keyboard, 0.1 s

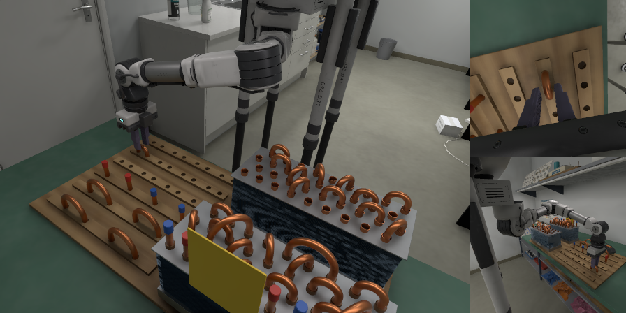R -248 534 763, 0 100 1, 54 -1 84, 22. Base. Camera 596, 4 59 80, 100 -7 0

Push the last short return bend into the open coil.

> f2
